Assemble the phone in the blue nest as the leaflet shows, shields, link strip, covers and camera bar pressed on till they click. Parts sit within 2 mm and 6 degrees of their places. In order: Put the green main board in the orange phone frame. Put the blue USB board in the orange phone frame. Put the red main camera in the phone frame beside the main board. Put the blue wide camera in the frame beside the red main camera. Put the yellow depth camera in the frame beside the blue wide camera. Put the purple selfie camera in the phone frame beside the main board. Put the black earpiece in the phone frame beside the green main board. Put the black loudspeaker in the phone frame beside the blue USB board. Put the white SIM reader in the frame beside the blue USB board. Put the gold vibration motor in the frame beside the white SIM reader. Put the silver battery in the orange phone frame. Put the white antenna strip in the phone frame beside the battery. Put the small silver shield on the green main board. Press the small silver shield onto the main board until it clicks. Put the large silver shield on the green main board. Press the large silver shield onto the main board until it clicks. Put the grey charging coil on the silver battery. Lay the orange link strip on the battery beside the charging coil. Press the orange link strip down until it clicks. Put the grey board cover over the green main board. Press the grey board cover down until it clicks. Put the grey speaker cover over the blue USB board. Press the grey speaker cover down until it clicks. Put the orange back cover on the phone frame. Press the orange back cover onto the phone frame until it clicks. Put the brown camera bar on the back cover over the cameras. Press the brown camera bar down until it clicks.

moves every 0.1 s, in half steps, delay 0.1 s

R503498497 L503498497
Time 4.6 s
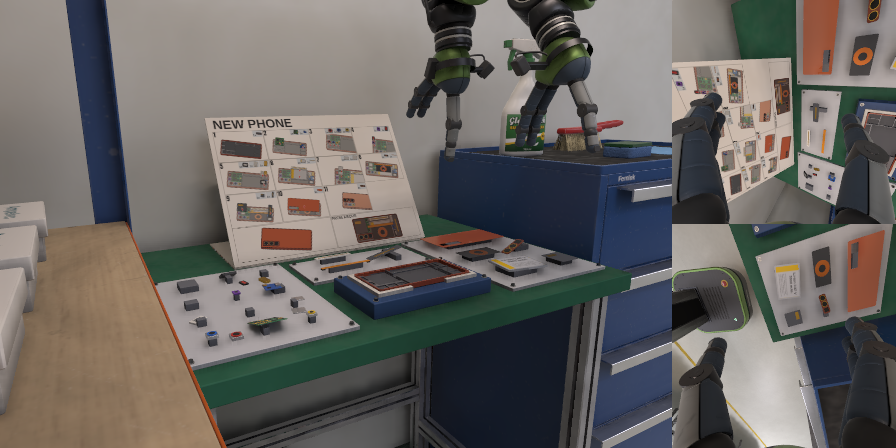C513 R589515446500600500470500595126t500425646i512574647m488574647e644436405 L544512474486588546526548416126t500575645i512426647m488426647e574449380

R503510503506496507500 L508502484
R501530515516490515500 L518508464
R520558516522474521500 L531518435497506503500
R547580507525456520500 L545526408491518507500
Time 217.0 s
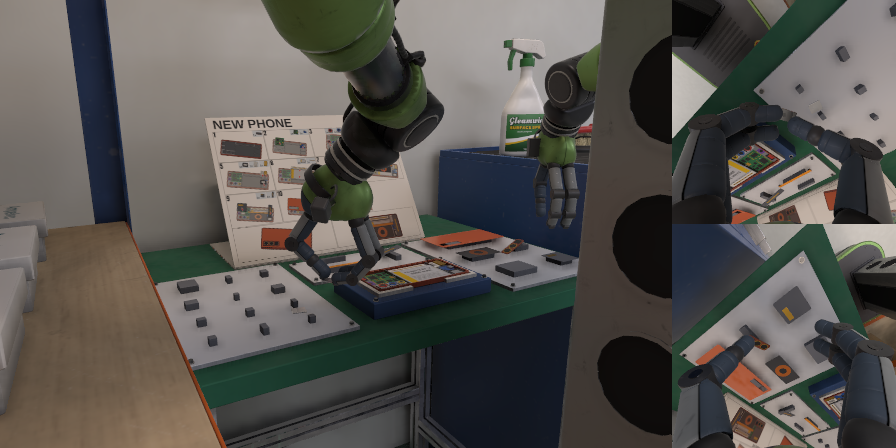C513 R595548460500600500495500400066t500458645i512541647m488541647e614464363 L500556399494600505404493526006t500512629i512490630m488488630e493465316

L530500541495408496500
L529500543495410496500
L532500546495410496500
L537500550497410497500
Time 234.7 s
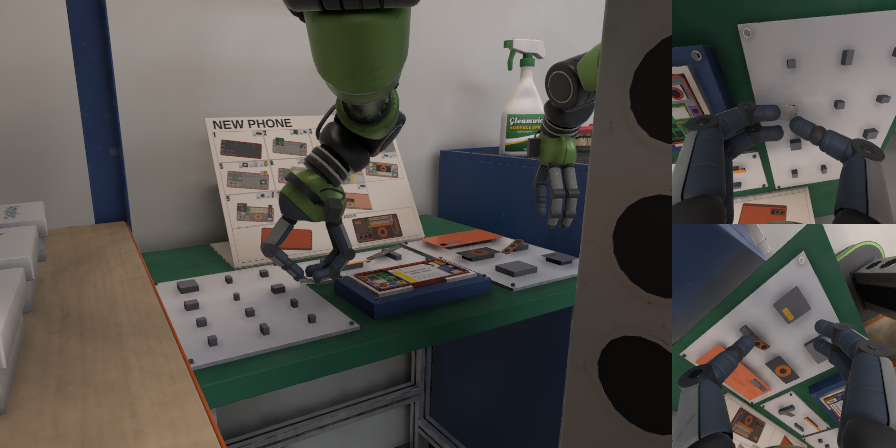C513 R595548460500600500495500400066t500458645i512541647m488541647e614464363 L491559410491600497404490474007t500514630i512488631m488493629e504472337

L548488526498590493500
L545494523498596493500
L542494524500598494500
L544498525502598494500
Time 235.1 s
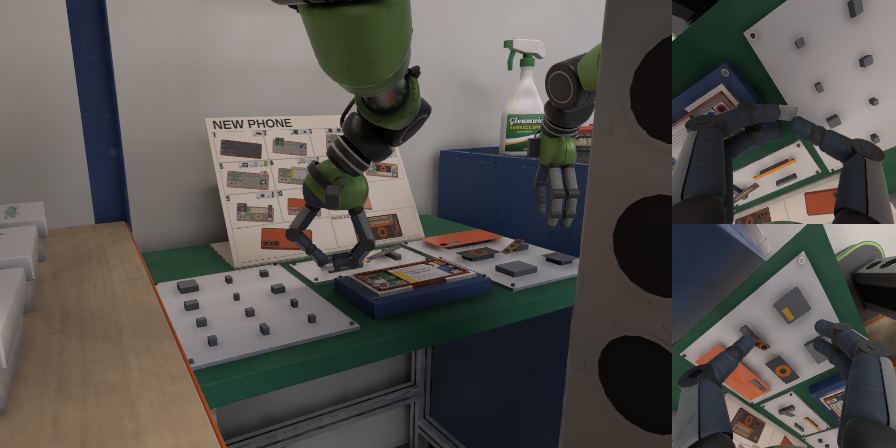C513 R595548460500600500495500400066t500458645i512541647m488541647e614464363 L499556415493600499402493521007t500514630i512488630m488493629e501471333

L548500526502596494500
L552504528503588497500
L555506531503574497500
L554510533503550497500
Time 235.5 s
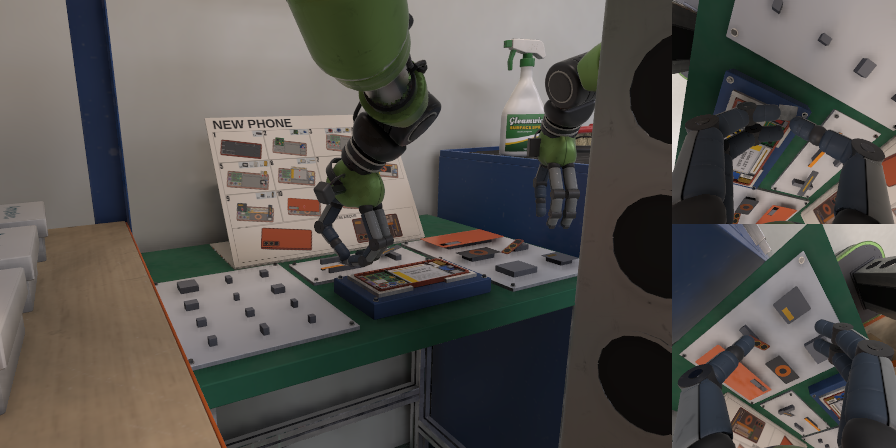C513 R595548460500600500495500400066t500458645i512541647m488541647e614464363 L507556419496600502427496568007t500514630i512488630m488493629e499470329

L551516530
L535518522501510498500
L517518511
L505514504
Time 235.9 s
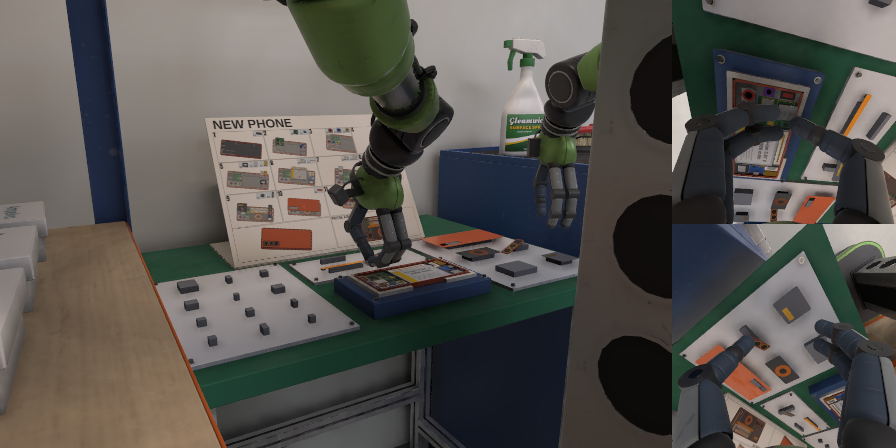C513 R595548460500600500495500400066t500458645i512541647m488541647e614464363 L514558424497600504443495582007t500514630i512488630m488493629e498471333

L502510501
L501506498
hold
hold
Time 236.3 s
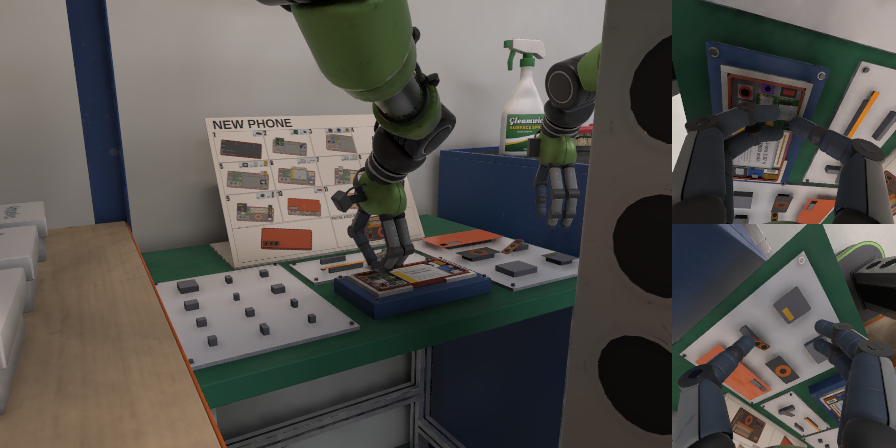C513 R595548460500600500495500400066t500458645i512541647m488541647e614464363 L516560425498600504444496583007t500514630i512488630m488493629e499471334

hold
L501504498
L501510496500502500500
L501514496
L499512497
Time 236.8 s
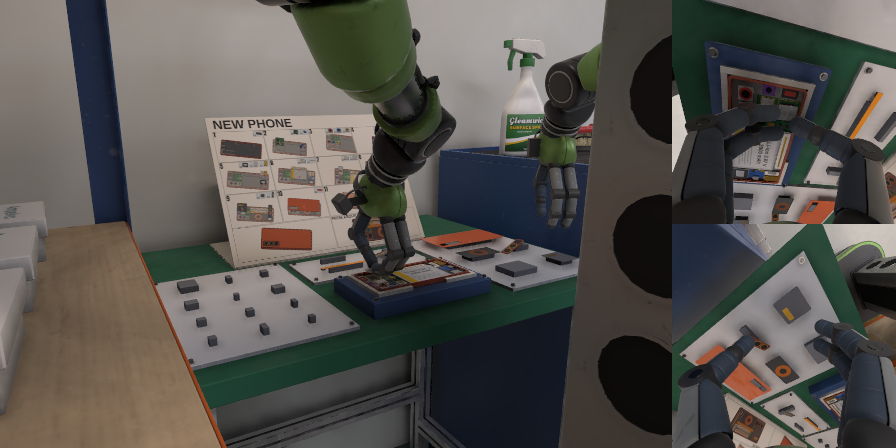C513 R595548460500600500495500400066t500458645i512541647m488541647e614464363 L516561424498600504444496583007t500514630i512488630m488493629e499471334

L498510499
hold
hold
hold
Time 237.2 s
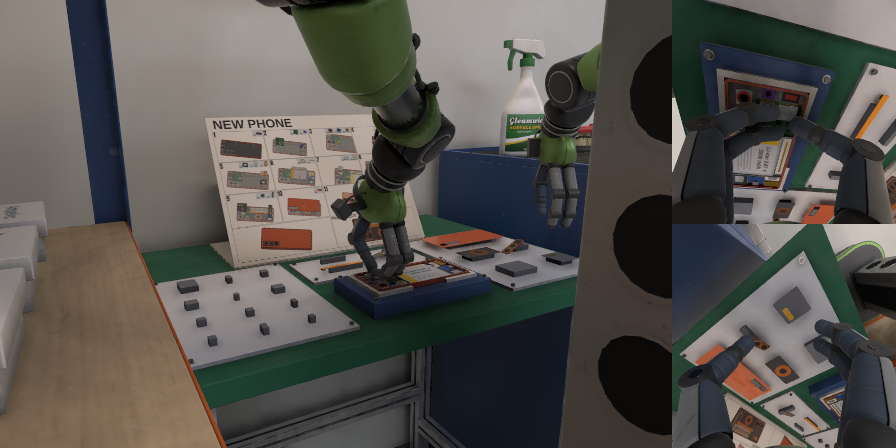C513 R595548460500600500495500400066t500458645i512541647m488541647e614464363 L516563424498600504445496583007t500514630i512488630m488493629e499471335

hold
Lt500499500i500502499
Lt500499500i500501500
Lt500502500i500498500m500498500
Lt500503500i500497500m500497500
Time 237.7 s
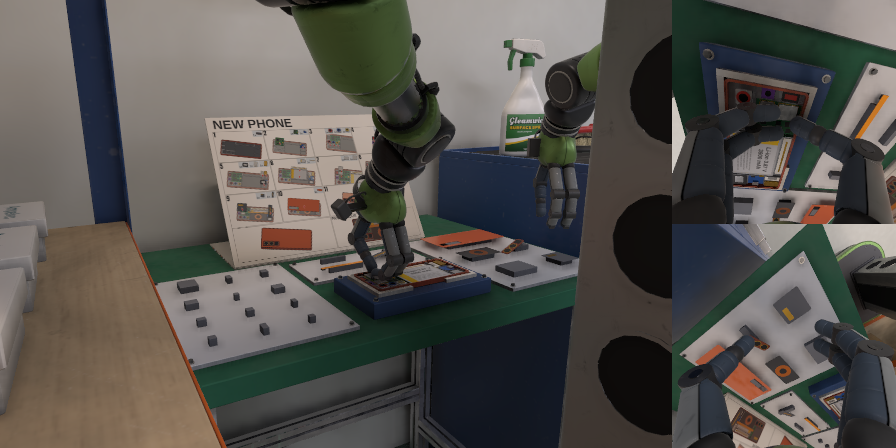C513 R595548460500600500495500400066t500458645i512541647m488541647e614464363 L516563424498600504445496583007t500514630i512488631m488493629e499471335

Lt500505500i500495500m500495500
Lt500507500i500494500m500490501
Lt500508500m500491501
Lt500507500m500493501
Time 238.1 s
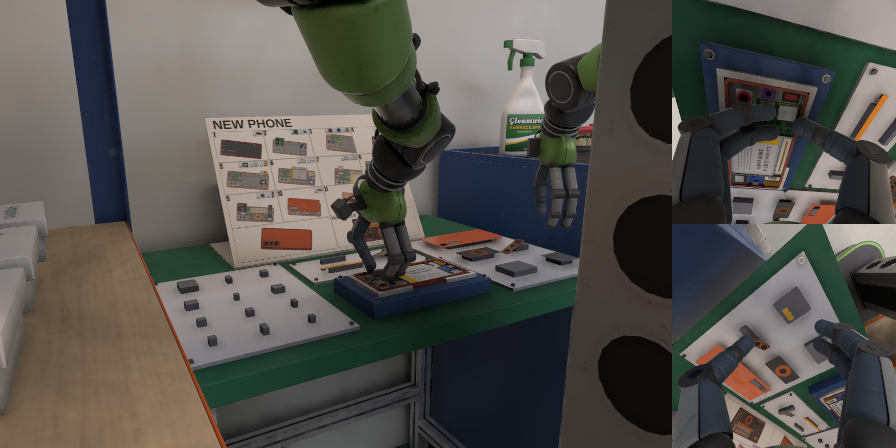C513 R595548460500600500495500400066t500458645i512541647m488541647e614464363 L516563424498600504445496583017t500518629i512483631m488486630e499471335

Lt500506501
Lt500505501
L500498500t500499501m500499500
L501494498t500496500
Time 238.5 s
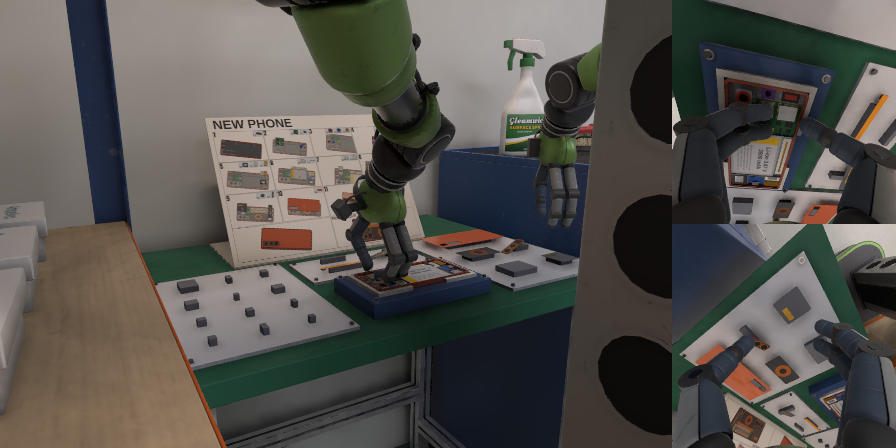C513 R595548460500600500495500400066t500458645i512541647m488541647e614464363 L516563424498600504445496583027t500525629i512481631m488481631e499472335

L501488498
L501480498
L501474498
L501474498
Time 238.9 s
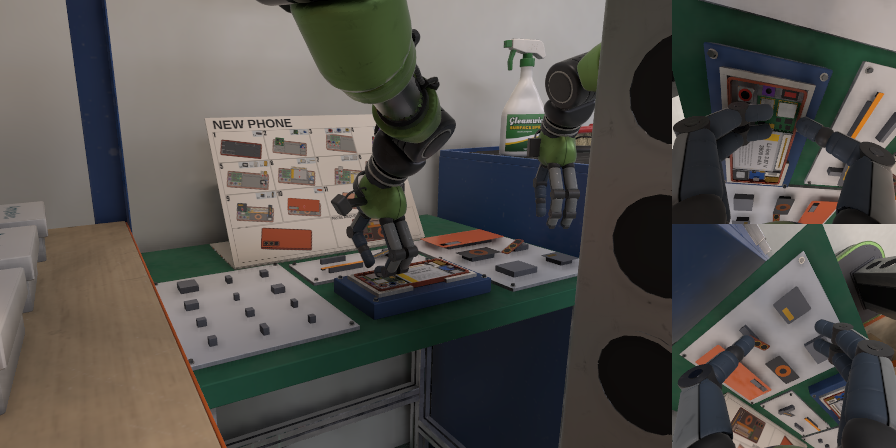C513 R595548460500600500495500400066t500458645i512541647m488541647e614464363 L516561424498600504445496583023t500521629i512481631m488481631e499471334

L500478500
L500484500
L500490500
hold
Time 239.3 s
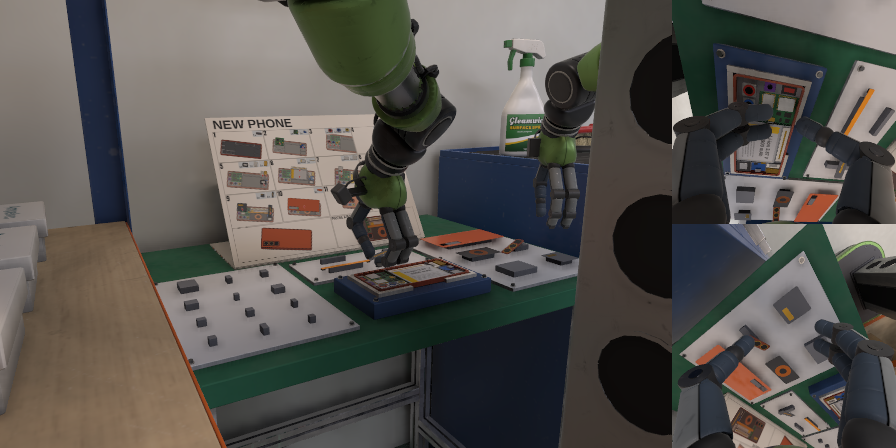C513 R595548460500600500495500400066t500458645i512541647m488541647e614464363 L516558424498600504445496583023t500521629i512481631m488481631e498471333

hold
hold
L501502496494500498500
L501506492489500494500
L502508490481500489500
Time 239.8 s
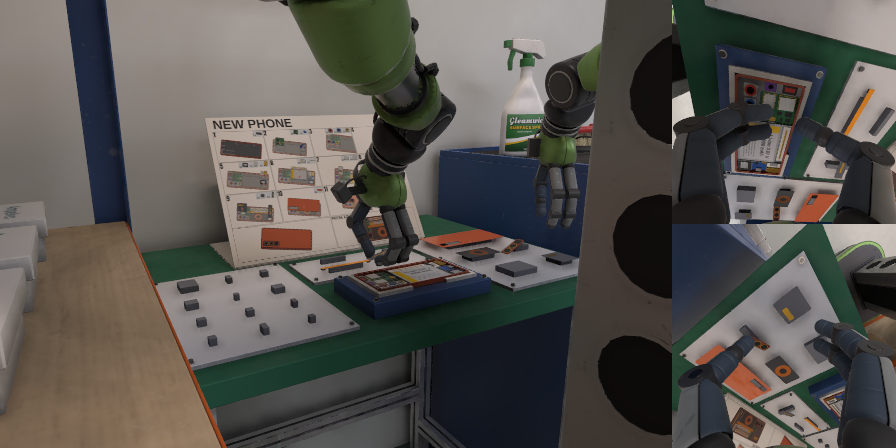C513 R595548460500600500495500400066t500458645i512541647m488541647e614464363 L516557424498600502445497583023t500521629i512481631m488481631e498471333

L502508490477500483500
L501506492477500483500
L500506494478500485500
L501508492481500489500
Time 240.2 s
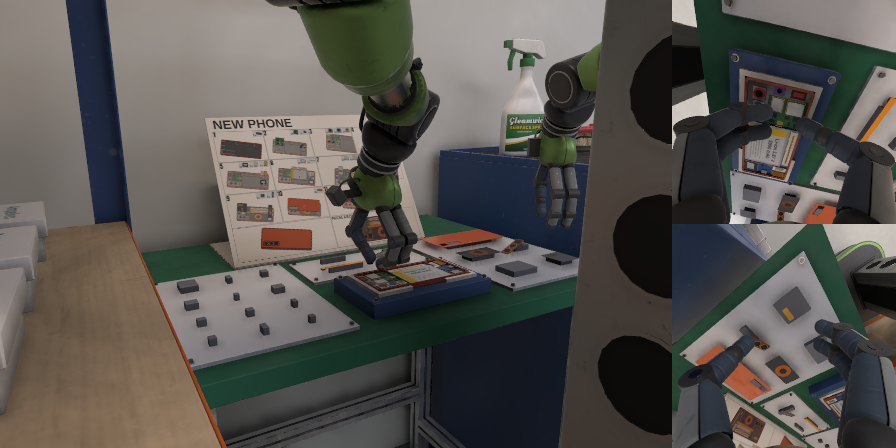C513 R595548460500600500495500400066t500458645i512541647m488541647e614464363 L516559422506599491445510583023t500521629i512481631m488481631e501472335

L502510488481500489500
L502514488
L502516494
L501516496
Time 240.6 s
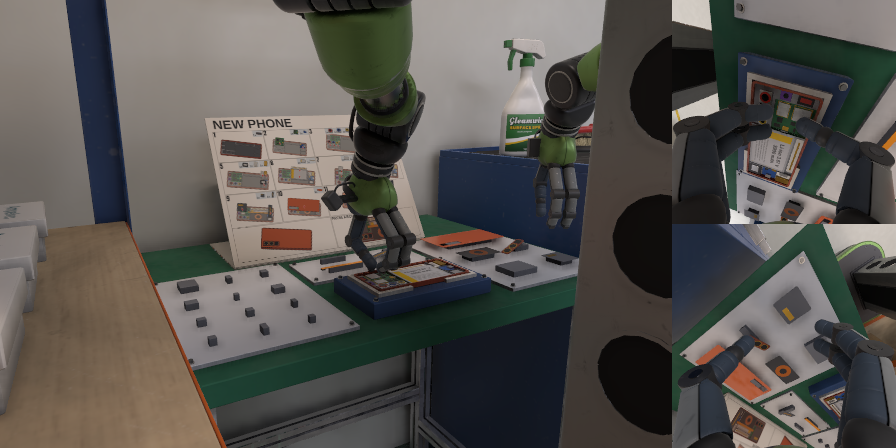C513 R595548460500600500495500400066t500458645i512541647m488541647e614464363 L517561420512597481446523581023t500521629i512481631m488481631e503472338

L501512498
L501508498
hold
L499504497500504500500
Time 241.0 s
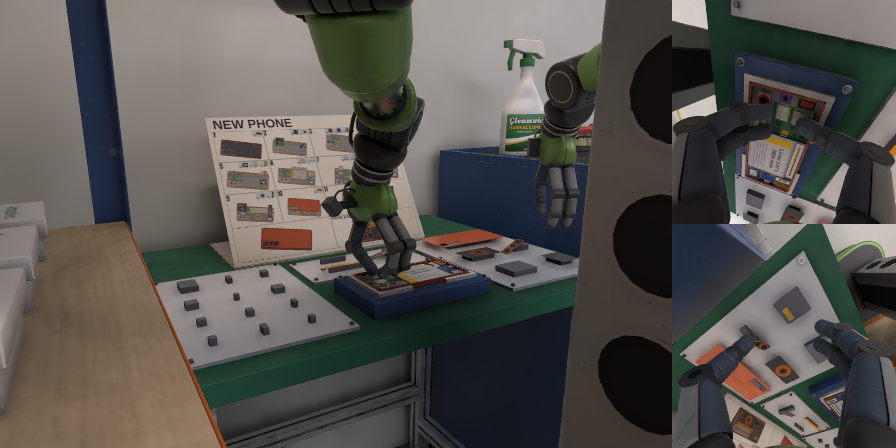C513 R595548460500600500495500400066t500458645i512541647m488541647e614464363 L517562420513597480446523581022t500520629i512481631m488481631e503472339

L499502497500506500500t500501501
hold
L499502497t500502502
L499508497
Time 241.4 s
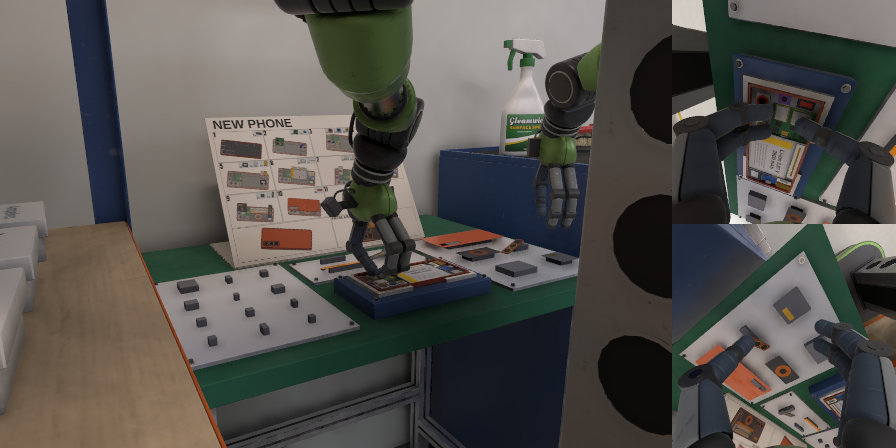C513 R595548460500600500495500400066t500458645i512541647m488541647e614464363 L516563420512597480448523582022t500519628i512481631m488481631e503472339

L499512497
L500518496498500499500t500503502
L500522496t500504503
Lt500505504
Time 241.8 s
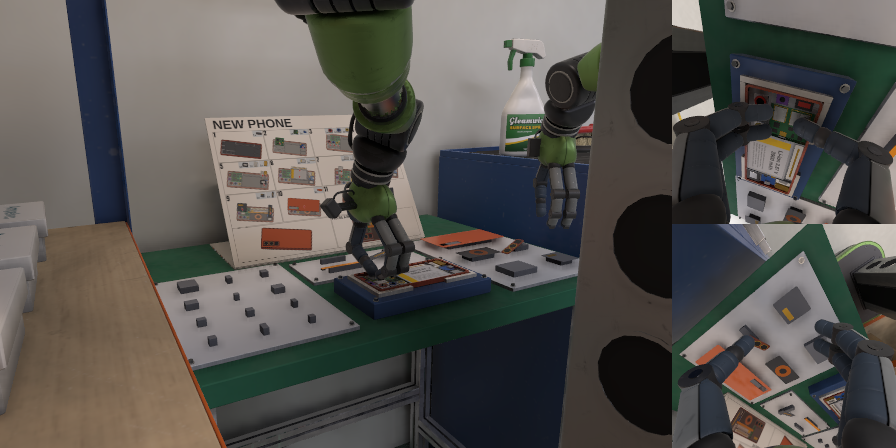C513 R595548459500600500495500400066t500458645i512541647m488541647e614464363 L516563421512597480448523582019t500517627i512481631m488481631e503472339

L500516494t500507505
L501506492t500508506
L501498492t500509507
L501490492t500510507
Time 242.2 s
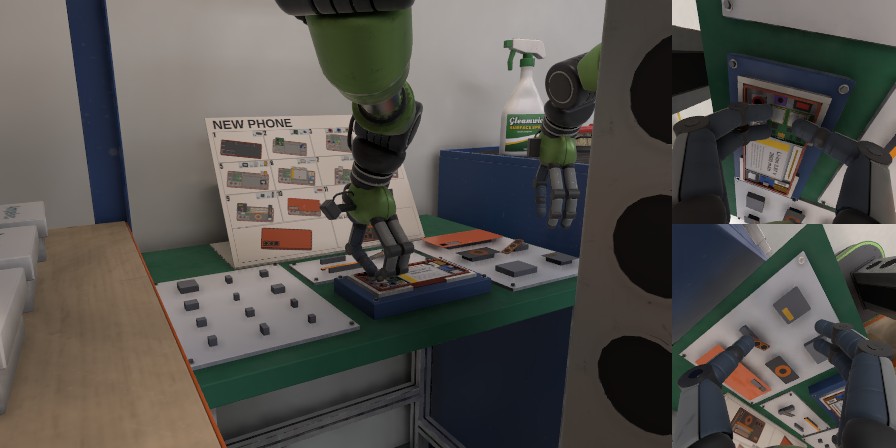C513 R595548459500600500495500400066t500458645i512541647m488541647e614464363 L516563421512597481448523582019t500517627i512481631m488481631e503472339

L500484496t500510506
L496478509t500509505
L493472525
L490470533t500501500
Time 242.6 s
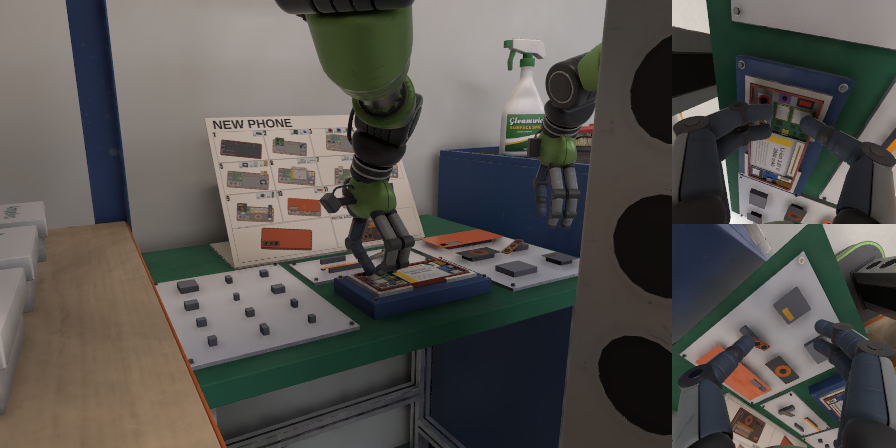C513 R595548460500600500495500400066t500458645i512541647m488541647e614464363 L516561421512597480448524582028t500526633i512481631m488481631e503472338

L491474531t500497498
L494484521t500494496
hold
L499496504
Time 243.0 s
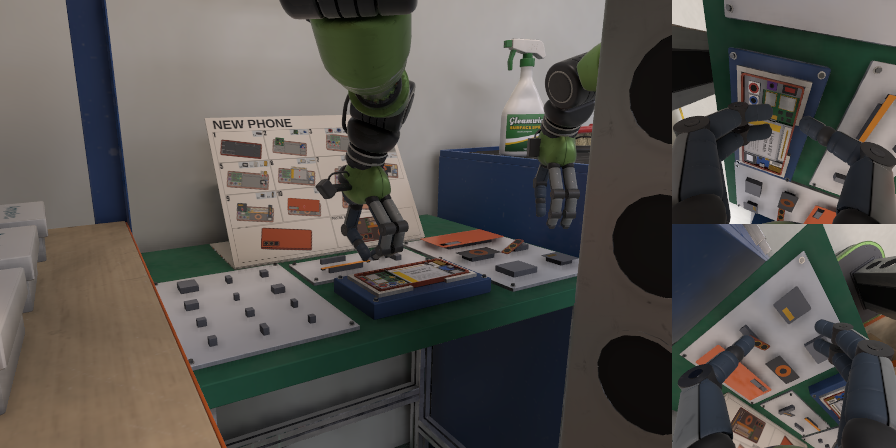C513 R595548460500600500495500400066t500458645i512541647m488541647e614464363 L515557426512597480448524582025t500523631i512481631m488481631e504473341

hold
hold
hold
R482512502500506500500 L488484491t500499500
R463524503500516500500 L475468480
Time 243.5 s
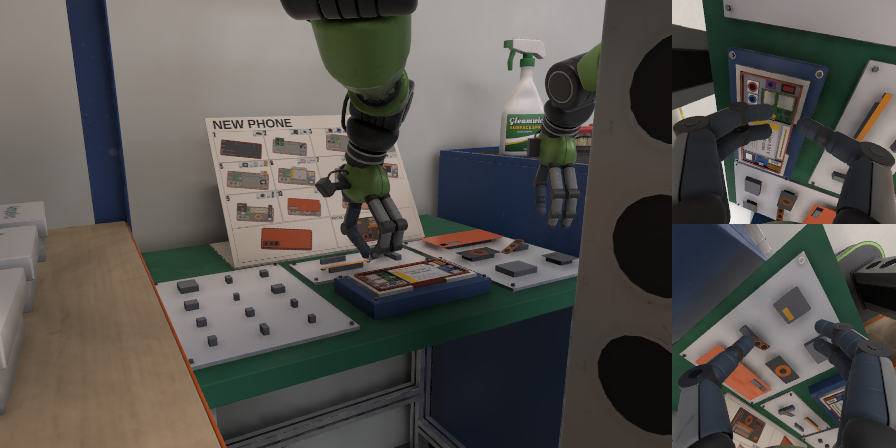C513 R594548460500600500495500400066t500458645i512541647m488541647e614464363 L514557426512597479448524582023t500521630i512481631m488481631e504473342

R447528506497536501500 L450456462501496503500
R441522508497558501500 L427456449504490506500
R441514510500578500500 L406466433509478510500
R443508511502590501500 L391478421513468516500
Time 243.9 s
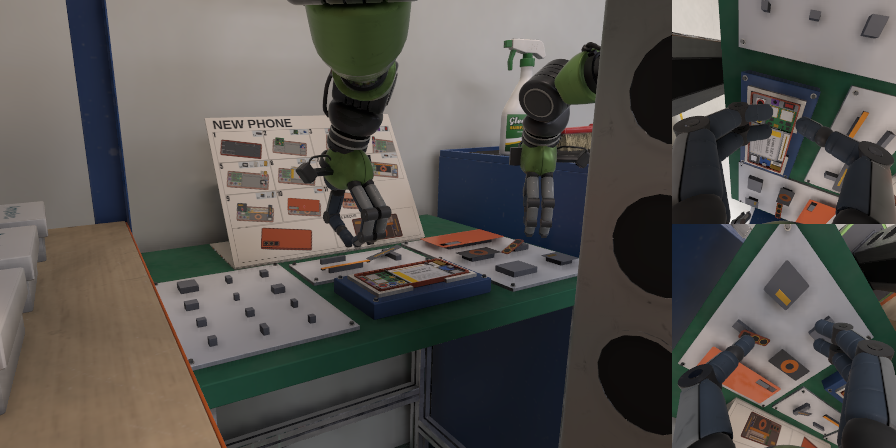C513 R586552460499600498474498403066t500458645i512541647m488541647e619466371 L506550420512598481445522581022t500520630i512481631m488481631e504472335

R443504511503596499500 L385488414516458519500
R443502511500596500500 L381494413518454520500
R439502509498588499500 L379498412519454518500
R436502510498574499500 L380500415518460515500
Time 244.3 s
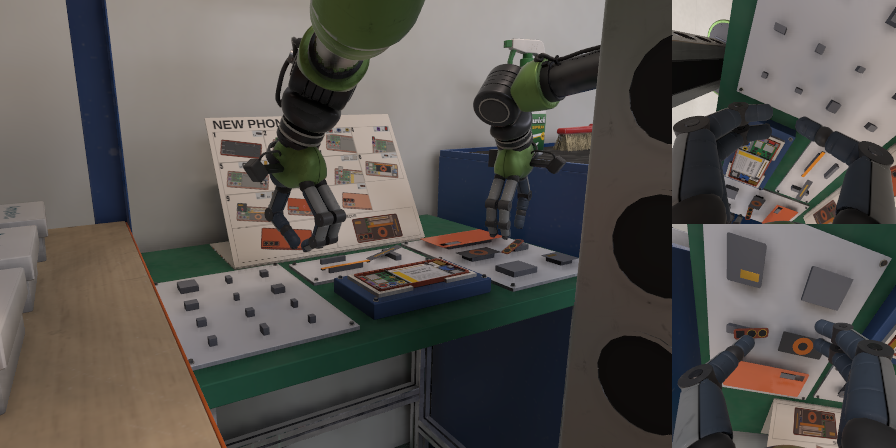C513 R577553462499600500429499430066t500458645i512541647m488541647e618470385 L487548407506600492427510567022t500520630i512481631m488481631e511467320

R437500508498552499500 L391500421513470511500
R443502509 L404500432507482509500
R461506507497512501500 L426500447
R480510503 L445500460
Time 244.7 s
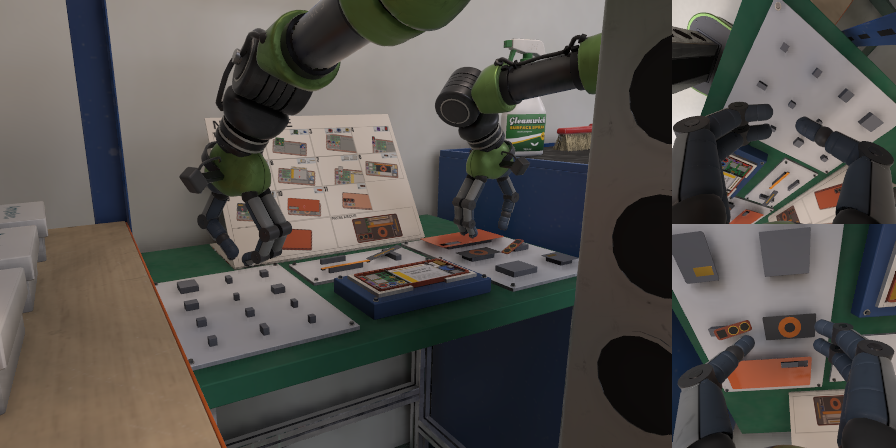C513 R567554464499600500412499453066t500458645i512541647m488541647e611473396 L469548395502600500416501555022t500520630i512481631m488481631e527464317

R494512500 L467500475
L482500487
R501504498
R500502500
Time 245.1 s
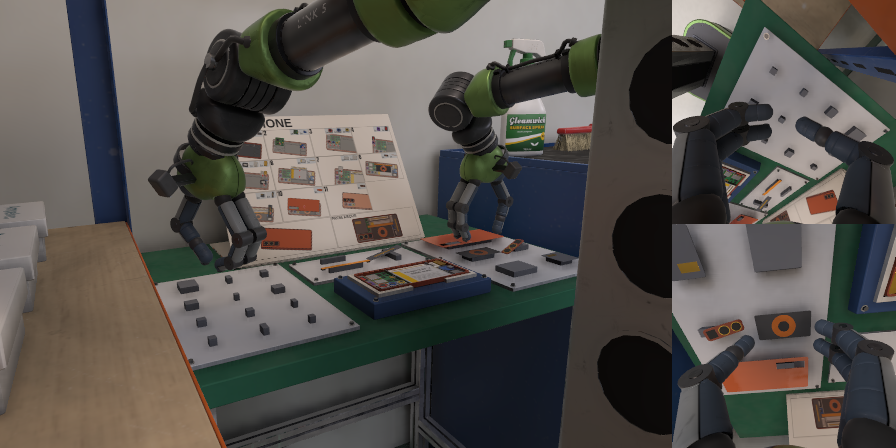C513 R565555464499600499411498454066t500458645i512541647m488541647e609473398 L464548391500600500416500554022t500520630i512481631m488481631e534464322

hold
R500500500
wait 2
R501516498
R500532500
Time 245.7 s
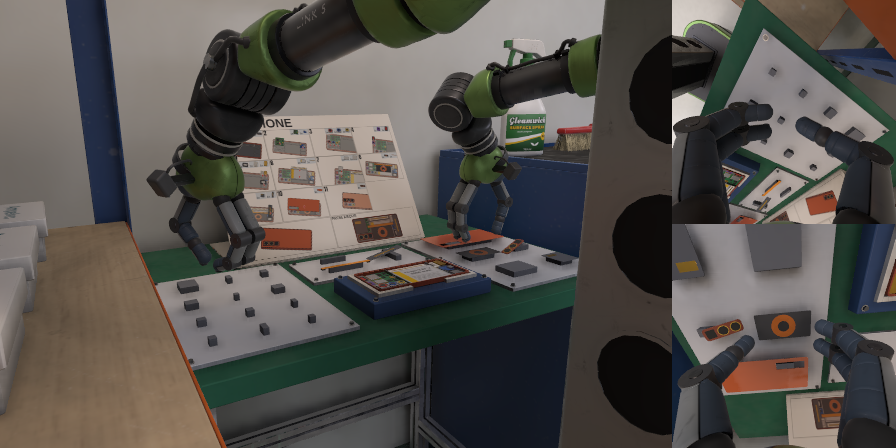C513 R565556464498600499411498454066t500458645i512541647m488541647e609473398 L463548391500600500416500554022t500520630i512481631m488481631e534464322

R500540500
R500536500
R501526498
R501518498
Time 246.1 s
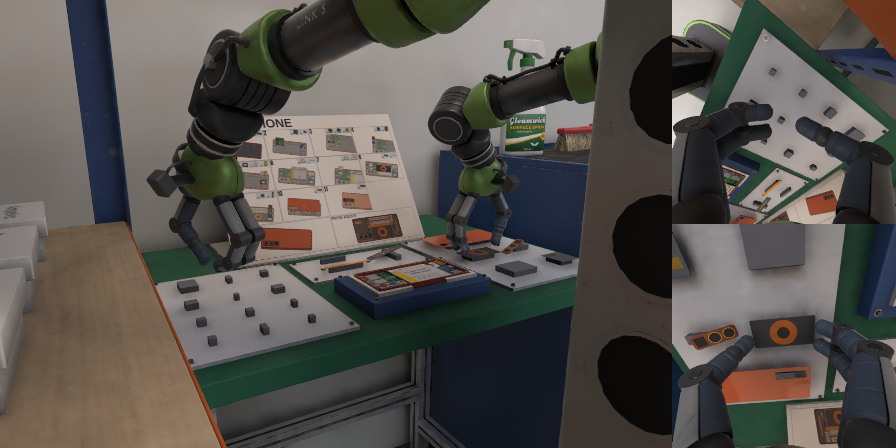C513 R565562464499600499411498454066t500458645i512541647m488541647e607473400 L463548391500600500416500554022t500520630i512481631m488481631e534464322

R500510500
hold
hold
Rt500501500
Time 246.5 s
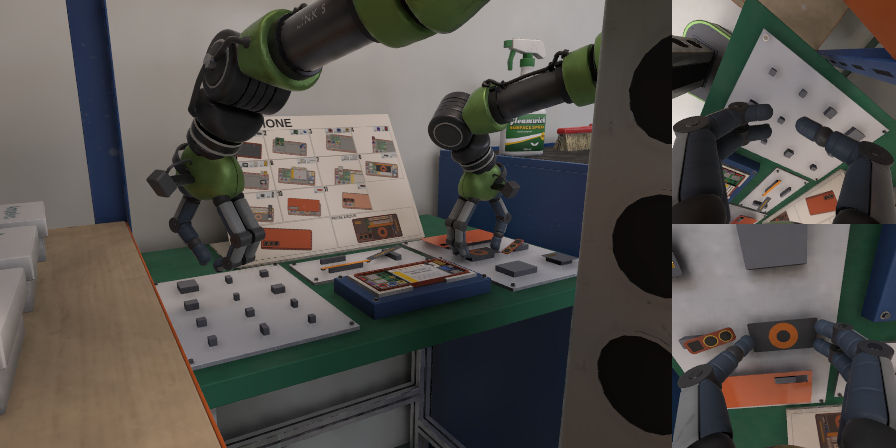C513 R565563464499600499411498454066t500458645i512541647m488541647e606473401 L463548391500600500416500554022t500520630i512481631m488481631e534464323

Ri500499499
Rm500500499
hold
Ri500499500
Rt500505500i500495500m500495500
hold
Rt500505500i500495500
Rt500505500i500495500m500495500
Rt500501500i500499500m500499500
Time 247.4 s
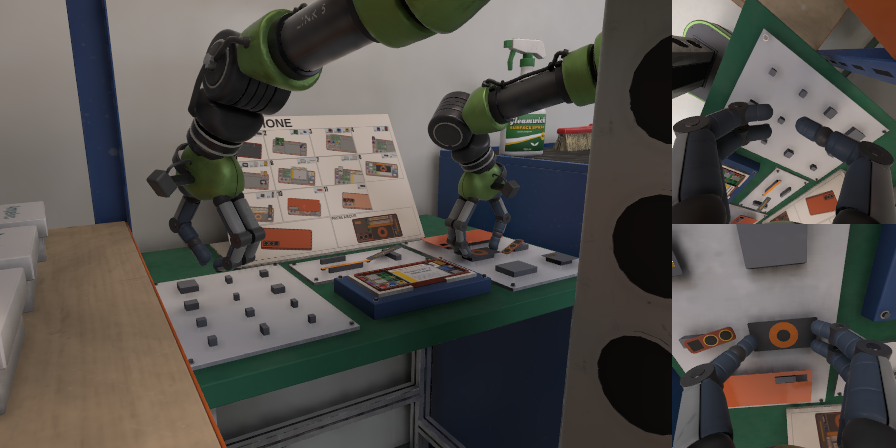C513 R565563464498600499411498454058t500462645i512537646m488537646e606473401 L463548391500600500416500554022t500520630i512481631m488481631e534464323

R501504498501500498500t500504500i500497500m500497500
Rt500505500i500496500
hold
R503502499m500497500
R503496499
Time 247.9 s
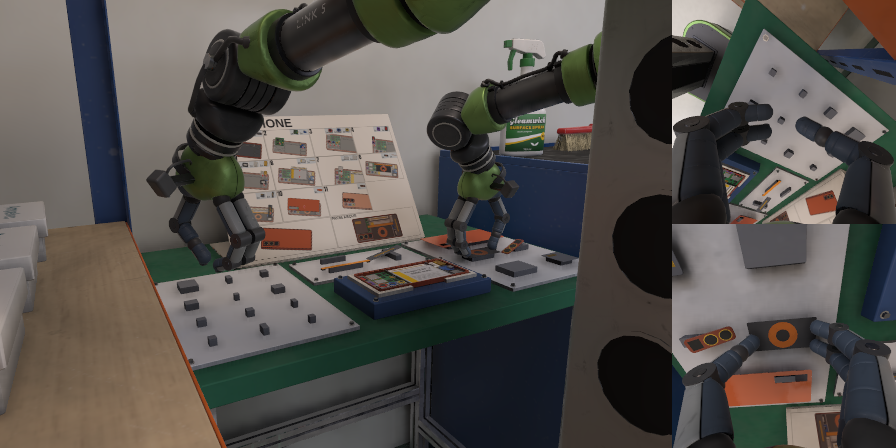C513 R565563464499600500411499453055t500464645i512536646m488536646e606473401 L463548391500600500416500554022t500520630i512481631m488481631e534464323

R503490499
R503482499
R501472498
R501466498
R501466498
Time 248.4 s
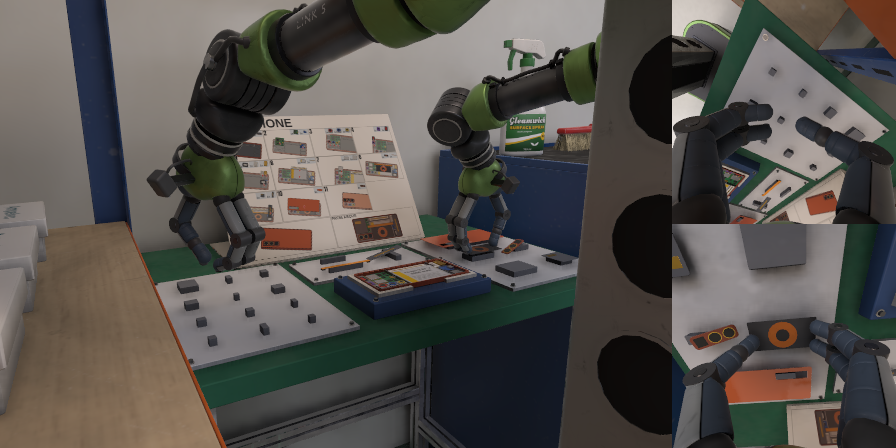C513 R565561464499600499411499453055t500464645i512536647m488536646e607473400 L463548391500600500416500554022t500520630i512481631m488481631e534464323

R501474498
R503482499
hold
hold
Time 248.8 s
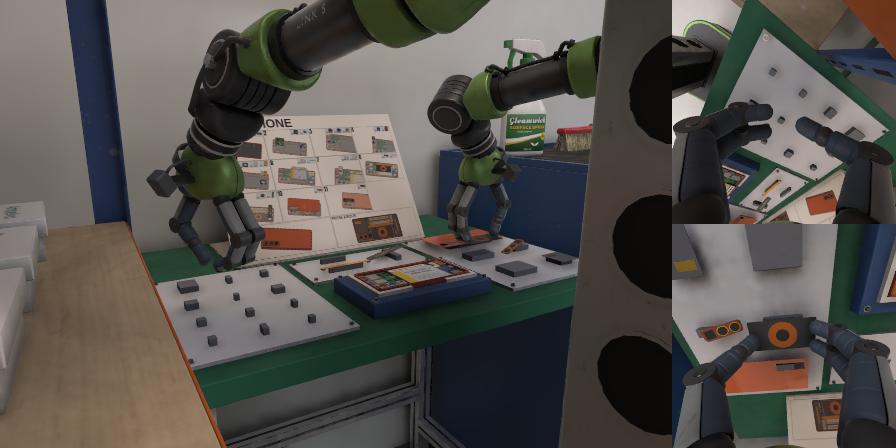C513 R565556464499600500411499454055t500464645i512536647m488536646e608473399 L463548391500600500416500554022t500520630i512481631m488481631e534464322

R500498500
hold
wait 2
R489492483
R474484467
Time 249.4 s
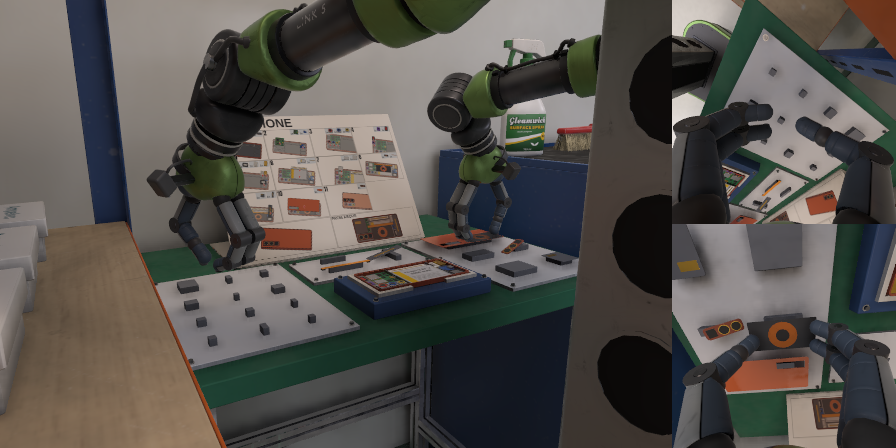C513 R565556464499600499411499454055t500464645i512536647m488536646e608473399 L463548391500600500416500554022t500520630i512481631m488481631e534464322

R454480440
R438482421
R426486402497500501500
R417492392
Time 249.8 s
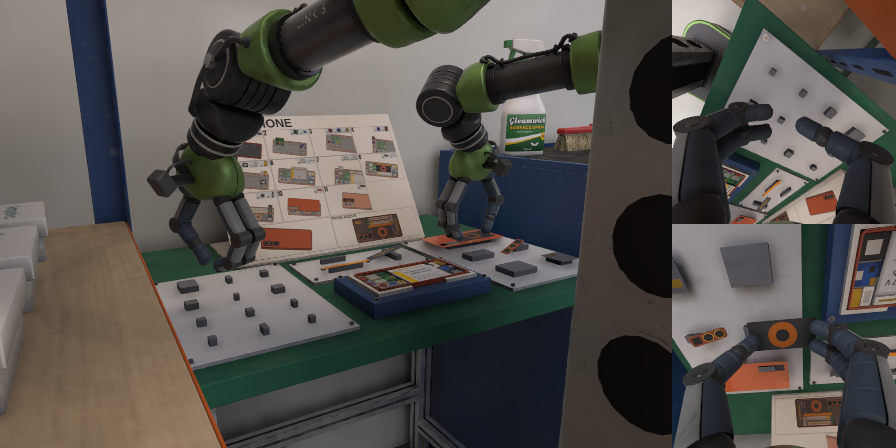C513 R557553455500600500411500454055t500464645i512536647m488536646e610473399 L463548391500600500416500554022t500520630i512481631m488481631e534464323

R412496386
R412500386496500500500
R418504394
R428510407
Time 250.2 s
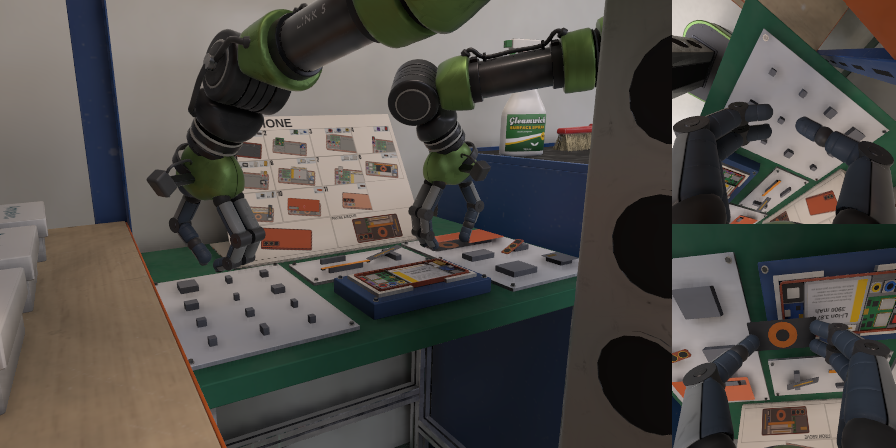C513 R543552437499600499411499454055t500464645i512536647m488536646e608473402 L463548391500600500416500554022t500520630i512481631m488481631e534464322

R444512426
R459516444
R477516466
R489516483
